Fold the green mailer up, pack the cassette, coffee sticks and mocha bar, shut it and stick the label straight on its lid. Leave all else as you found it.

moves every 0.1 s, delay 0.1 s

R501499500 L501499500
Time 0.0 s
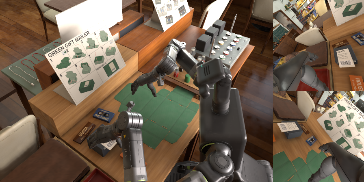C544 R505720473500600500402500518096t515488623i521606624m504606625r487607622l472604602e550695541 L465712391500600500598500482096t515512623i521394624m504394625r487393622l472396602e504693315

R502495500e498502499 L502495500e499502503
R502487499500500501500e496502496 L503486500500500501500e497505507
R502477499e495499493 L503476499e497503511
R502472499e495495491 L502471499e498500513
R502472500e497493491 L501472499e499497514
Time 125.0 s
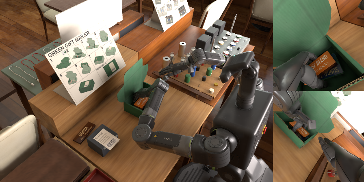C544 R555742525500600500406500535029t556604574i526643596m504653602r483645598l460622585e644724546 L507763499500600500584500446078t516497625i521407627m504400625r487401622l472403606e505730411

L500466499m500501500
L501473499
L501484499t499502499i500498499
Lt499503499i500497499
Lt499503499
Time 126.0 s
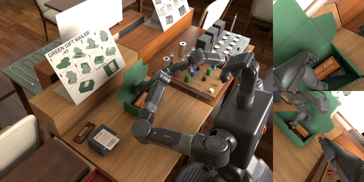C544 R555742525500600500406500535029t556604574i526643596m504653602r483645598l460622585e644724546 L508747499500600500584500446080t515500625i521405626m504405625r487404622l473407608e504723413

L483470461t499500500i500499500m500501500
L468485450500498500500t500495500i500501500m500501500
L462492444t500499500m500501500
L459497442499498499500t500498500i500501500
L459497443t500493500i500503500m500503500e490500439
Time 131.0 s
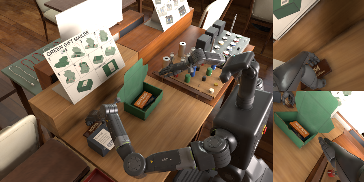C544 R555742524500600500406500535029t556604574i526643596m504653602r483645598l460622585e644724546 L441766457500600500585500448059t515490624i521415626m504416625r488416622l473417609e497727373

Lm500505500r500505500l500506500
Lt500496500i500504500m500505500r500505500l500506500
Lt500496500i500504500m500505500r500505500l500506500
Lt500496500i500504500m500505500r500505500l500506500
Lt500501500i500505500m500501500r500499500l500505500
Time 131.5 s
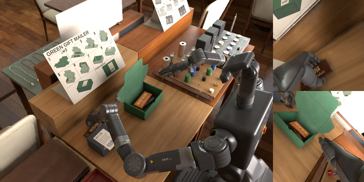C544 R555742524500600500406500535029t556604574i526643596m504653602r483645598l460622585e644724546 L441766457500600500585500448050t515485624i521419626m504423625r488423622l473427609e497727373

Li500505500m500499500r500499500l500505500
Li500505500l500505500
Li500506500l500505500
Li500506500l500505500
Lt500496500i500503500m500501500l500493500
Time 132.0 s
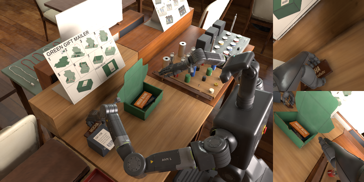C544 R555742524500600500406500535029t556604574i526643596m504653602r483645598l460622585e644724546 L441765457500600500586500448049t515487624i521423626m504422625r488423622l472435609e497727373

Lt500489499i500505499m500503499r500501500
Lt501482498i500508498m500505499r500502500
Lt501481497i500510498
Lt501482497i500512498m500506499r500503499l500501500
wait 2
L501487500r500502500
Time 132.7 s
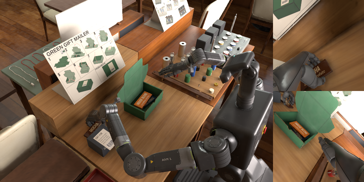C544 R555742524500600500406500535029t556604574i526643596m504653602r483645598l460622585e644724546 L441766457500600500586500448045t515484624i521424626m504424625r487424621l472428609e497727373

L501473500
L500453500
L501443499
L504438498
L511443496e495475502
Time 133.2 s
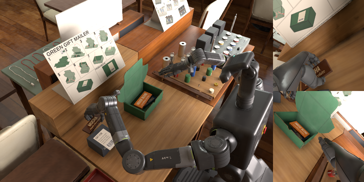C544 R555741524500600500406500535029t556604574i526643596m504653602r483645598l460622585e644724546 L441749457500600500586500448045t515484624i521424626m504424625r487424622l472428609e495722374

L526459490e498483488
L543474482
L556486477
L561492477500501500500
L559495487
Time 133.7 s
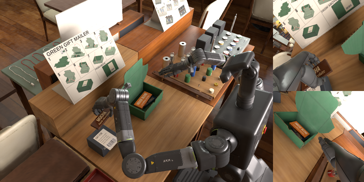C544 R555741524500600500406500535029t556604574i526643596m504653602r483645598l460622585e644724546 L458733450499600500586501448045t515484624i521424626m504424625r487424622l472428609e495715367

L556497501
L550499522
L546501539499501499500e495500542
L543502551e497499555
L541502555e500498560
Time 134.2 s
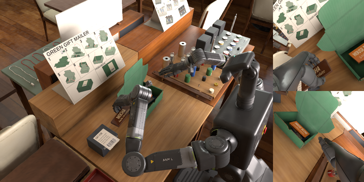C544 R555742524500600500406500535029t556604574i526643596m504653602r483645598l460622585e644724546 L482733458499600500585501447045t515484624i521424626m504424625r487424622l472428609e494717370

L541502555500501499500e505499561
L541503554e509499561
L540501554e514498560
L540502554e518497559
L538503553e521495555
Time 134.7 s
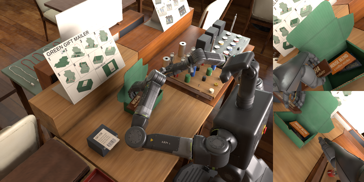C544 R555741524500600500406500535029t556604574i526643596m504653602r483645598l460622585e644724546 L501735485500600499584499446045t515484624i521424626m504424625r487424622l472428609e497716399

L534507549501501501500e519486546
L520518538e512484528
L504526523e505491512
L496521509
L497510502
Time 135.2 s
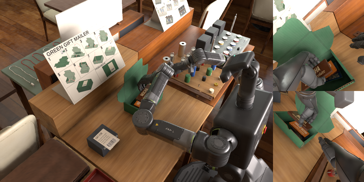C544 R555742525500600500406500535029t556604574i526643596m504653602r483645598l460622585e644724546 L511743504499600500584500446045t515484624i521424626m504424625r487424622l472428609e504711418

L499500499
hold
hold
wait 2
L500499497
hold
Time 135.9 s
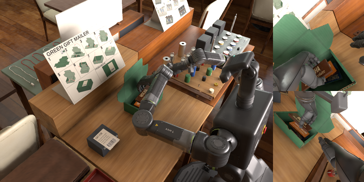C544 R555742525500600500406500535029t556604574i526643596m504653602r483645598l460622585e644724546 L511744504500600500584500446045t515484624i521424626m504424625r487424622l472428609e504712417

hold
L500498499
hold
L500498499
L499504499
L498515499
L497525500
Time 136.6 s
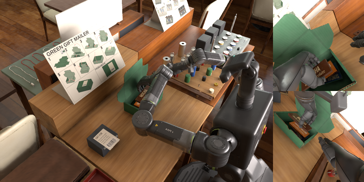C544 R555742525500600500406500535029t556604574i526643596m504653602r483645598l460622585e644724546 L511744504500600500584500446045t515484624i521424626m504424625r487424622l472428609e504712417

L497527500
L498522500
L499516499
L500510499
L500504499
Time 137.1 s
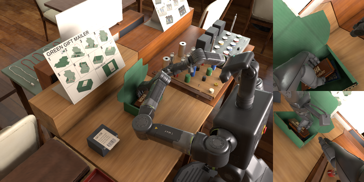C544 R555742525500600500406500535029t556604574i526643596m504653602r483645598l460622585e644724546 L509756504500600500584500446045t515484624i521424626m504424625r487424622l472428609e504718416

hold
Lt499482497i499512498
hold
Lt500486498i499509499m500504499
Lt500495500i500503500m500501500r500501500
Lt501500500i501499500m500499500r500499500l500499500
Lt500501500i501499500r500498500l500498500
Lt500502500i500498500m500498500r500497500l500497500
Lt500502500i500498500m500497500r500497500l500497500
Lt500505500i500493500m500494500r500494500l500493500
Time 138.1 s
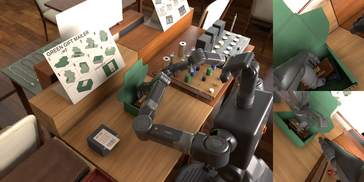C544 R555742525500600500406500535029t556604574i526643596m504653602r483645598l460622585e644724546 L509757505500600500584500446049t515486625i521422626m504422625r487422622l472427609e504719416

Lt500506500i500491500m500493500r500493500l500487500
Lt500504500i500491499l501490500
Li500497500l501495500
Li500501500l500498500
hold
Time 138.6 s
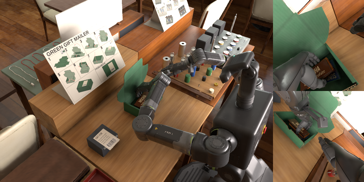C544 R555742525500600500406500535029t556604574i526643596m504653602r483645598l460622585e644724546 L509757505500600500584500446063t515492625i521413626m504415625r487414622l473414609e504719416

hold
R499499493486497508500 L501484498
R498499488471493515500 L502469498e499481503
R499497488462491520500 L505455496
R499495489462490521500 L508452494501500502500
R499497492466489521500 L507450493503500504500
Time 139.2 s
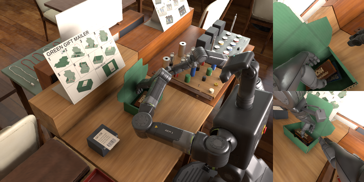C544 R554741520487595471404496528029t556604574i526643596m504653602r483645598l460622585e655726544 L510748504500600500584501446062t515492625i521414626m504415625r487414622l472412609e504714417

R498501494473486520500 L504447493505500507500e498471501
R495508496485481519500 L500445495507500510500e497459496
R492515495497476519500 L498443496508500513500e498457494
R488522495510472518500 L495442497509500515500e500463494
R484528496520469518500 L495442497510500516500e502469496
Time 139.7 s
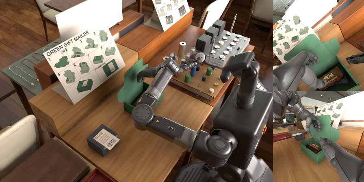C544 R552743516476571434404473506029t556604574i526643596m504653602r483645598l460622585e661737539 L511723502486599509583516446062t515492625i521414626m504415625r487414622l472412609e503698416

R480531500525467519500 L494442497511500516500e502472495
R479529502524469518500 L495446497510500515500e503474495
R486519502516479512500 L496463497507500510500
R494506500508491506500 L499483498
hold
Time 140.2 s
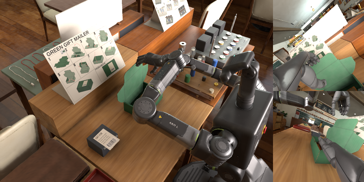C544 R544756517483584448425455451029t556604574i526643596m504653602r483645598l460622585e640747536 L508697502463590523576543451062t515492625i521414626m504415625r487414622l472412609e504685413

hold
hold
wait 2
R499499498
hold
hold
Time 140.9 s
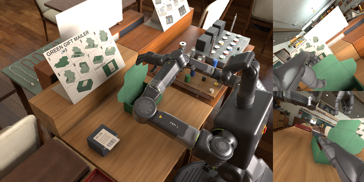C544 R543757517482585450427455449029t556604574i526643596m504653602r483645598l460622585e639747536 L508697502463590524575544451062t515492625i521414626m504415625r487414622l472412609e504685413

hold
hold
Re502491506
Re506482511
Re508475514
Re506475513
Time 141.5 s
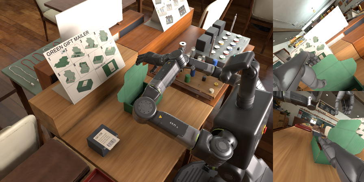C544 R543757517482585450427455449029t556604574i526643596m504653602r483645598l460622585e640744538 L508697502463590524575544451062t515492625i521414626m504415625r487414622l472412609e504685413

Re505476512
Re504476511
Re503477509
Re502477508
hold
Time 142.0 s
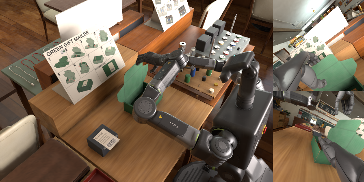C544 R543757517482585450427455449029t556604574i526643596m504653602r483645598l460622585e643732543 L508697502463590524575544451062t515492625i521414626m504415625r487414622l472412609e504685413

hold
hold
R485502494501496501500 L493499503t500498500i500502500m500502500r500502500l500502500
R470506488503493502500 L486500507t500493500i500507500m500505500r500505500l500505500
R459508484504491503500e449507494 L481501510501500501500t500490500i500506500
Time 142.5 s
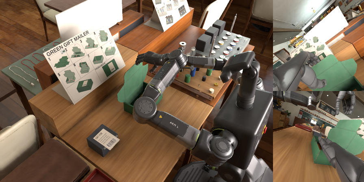C544 R540757516483585450429454447029t556604574i526643596m504653602r483645598l460622585e642729544 L506697503463590524575544451061t515491625i521416626m504415625r487415622l472414609e504685413

R460510486503491503500e451505492 L481501510t500496500i500505500m500505500r500505500l500505500
R469513491502493503500 L483500510t500497500i500504500m500505500r500505500l500505500
R480519496502496501500 L483499511501500501500i500501500m500501500
R491520500504499499500 L483499511t500493499i500504499m500501499r500503500l500502500
R498518501505500497500 L484499510501500501500t500501500i500501500m500501500
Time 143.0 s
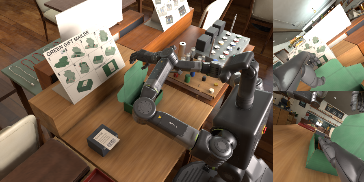C544 R525765512486586452437454438029t556604574i526643596m504653602r483645598l460622585e622733541 L497697509462589525575545452046t515484625i521423626m504422625r487423622l472422609e504687414

R501512500l500499501 L489500506t500495499i500504499m500503499
Rt499500500l500499501 Lt500501500i500500501m500502500
hold
Rt501500500 Li500499500
hold
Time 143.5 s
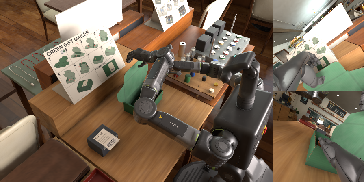C544 R525766512485589456437458435029t555604574i526643596m504653602r483645598l460623584e620733540 L493698511461589525575546452042t515481624i521425626m504424625r487424622l472422609e504688415

L500507499501500502500e498502497
Rt498500501l500499502 L501522500503500505500e496511497
L501534500505500509500e494519495
Rt497501501 L501535500508500512500e494523496
Rl499499502 L502526499511500516500
L503517498514500520500
